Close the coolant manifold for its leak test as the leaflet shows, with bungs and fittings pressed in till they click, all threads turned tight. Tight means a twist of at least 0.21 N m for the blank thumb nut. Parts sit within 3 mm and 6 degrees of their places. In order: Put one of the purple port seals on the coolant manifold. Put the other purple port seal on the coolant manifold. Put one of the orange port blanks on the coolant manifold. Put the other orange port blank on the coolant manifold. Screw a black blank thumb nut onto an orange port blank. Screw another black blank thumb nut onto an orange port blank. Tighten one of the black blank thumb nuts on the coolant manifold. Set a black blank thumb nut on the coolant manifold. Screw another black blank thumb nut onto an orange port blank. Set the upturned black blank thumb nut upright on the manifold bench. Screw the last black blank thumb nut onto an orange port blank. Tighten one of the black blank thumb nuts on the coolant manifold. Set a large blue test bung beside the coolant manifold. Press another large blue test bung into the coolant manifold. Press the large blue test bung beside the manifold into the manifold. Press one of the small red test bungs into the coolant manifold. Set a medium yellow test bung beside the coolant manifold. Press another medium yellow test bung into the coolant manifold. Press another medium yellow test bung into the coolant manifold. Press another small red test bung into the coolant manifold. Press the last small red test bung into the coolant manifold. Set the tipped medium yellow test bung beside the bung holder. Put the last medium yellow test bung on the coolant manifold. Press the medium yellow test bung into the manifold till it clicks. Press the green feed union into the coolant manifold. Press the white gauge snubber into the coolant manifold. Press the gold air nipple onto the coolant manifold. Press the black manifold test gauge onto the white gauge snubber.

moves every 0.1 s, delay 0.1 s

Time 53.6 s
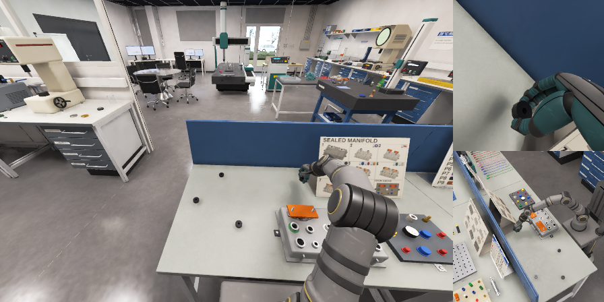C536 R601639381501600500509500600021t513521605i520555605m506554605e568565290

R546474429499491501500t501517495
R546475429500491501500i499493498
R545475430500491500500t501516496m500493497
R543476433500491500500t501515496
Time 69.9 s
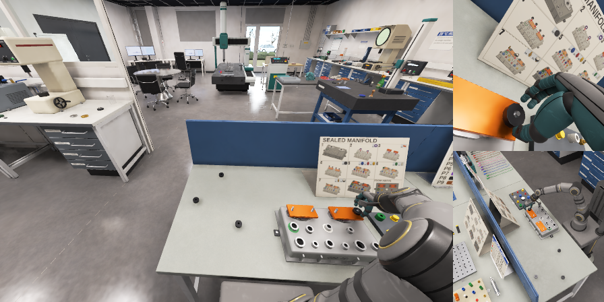C536 R633633336501600500543500591035t508513604i520561605m504561605e568556267

Rt505501501
Rt501504500
Rt499506500
R499500501t498506499
R492500503t498506499
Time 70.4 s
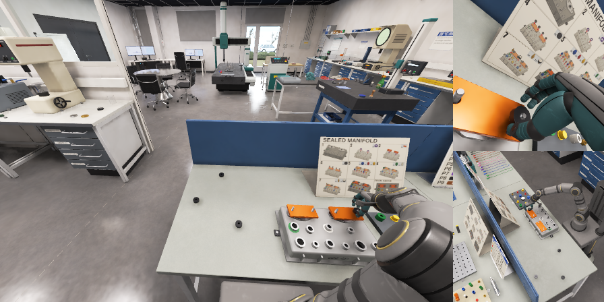C536 R632633336500600500543500590036t515512605i520560605m504561605e567555267

R485500507t498506499
R485500515t499507499
R491500523
R503500526t501503500
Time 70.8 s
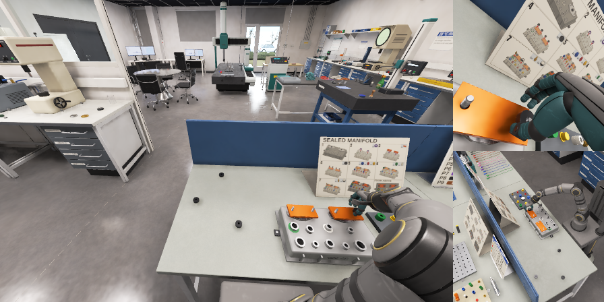C536 R628633338501600500543500590031t512517604i520560605m504561605e565554267

R514500523t501499500
R522500515i500501500m501500500
R526500506t500498500
R525500495
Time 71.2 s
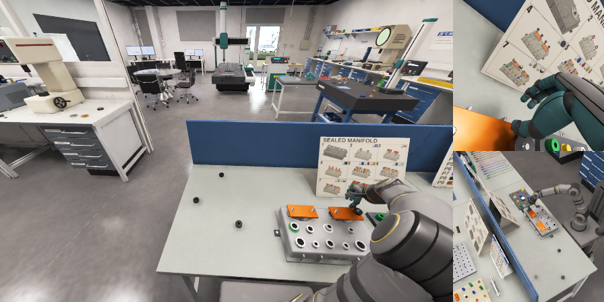C536 R631633345500600500543500591030t513518604i520561605m504561605e569557271

R520500485
R510500480
R500500478
R492501481t499496501
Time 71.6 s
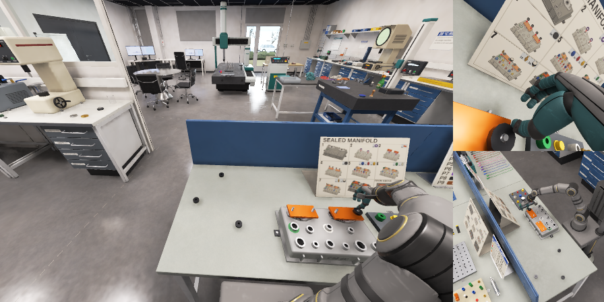C536 R638633341500600500543500590027t513521603i521561605m505561605e572558269

R486501485t500494502
R483501491t502492502
R482501495t504492501
R485500499t506494501
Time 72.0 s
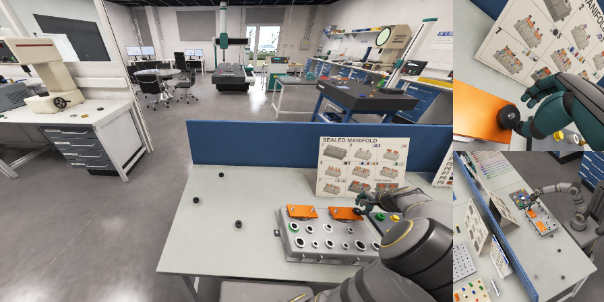C536 R635633337501600500543500590031t507517604i521561605m505561605e568556267

R490500501t508497501
Rt508500500
Rt506503500
Rt503504499
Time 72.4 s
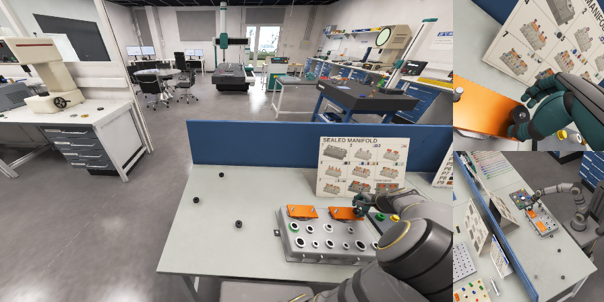C536 R632633336501600500543500590037t514511605i521561605m505561605e567555267

Rt501505499
R499500499t498501499i499495500m500495500
R497500497t497501500
R497500495m500495500
Rt499504500i500499500m500499500
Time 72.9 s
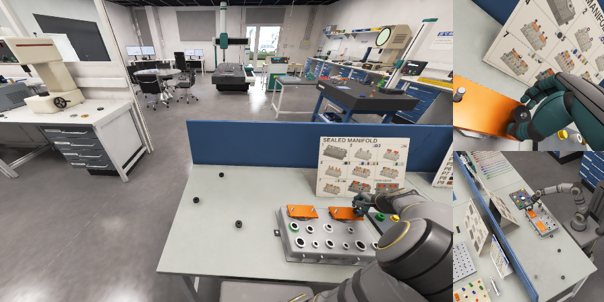C536 R631633336500600500543500590031t514513604i520557605m505557605e566555266

R499500498500501500500t500515498i500495499m500494498
R500500500500503500500t500503500i500499500m500499500
R500500500499510500500t499501500i500501500
R500500500499520500500t500511498i499495499m500494498
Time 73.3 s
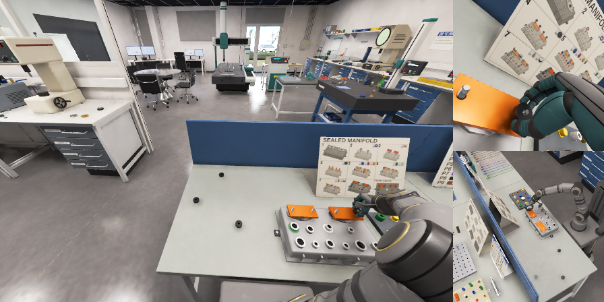C536 R631633335500600500543500590024t513519604i520556605m505556605e566555266

R499500500499530501500t502525493i499489497m499488495
R499500500500539500500t503527491i498487496m499486494
R500500500500542500500t503523492i498489496m499487494
R500499501501540499500t503523492i498488496m500486494
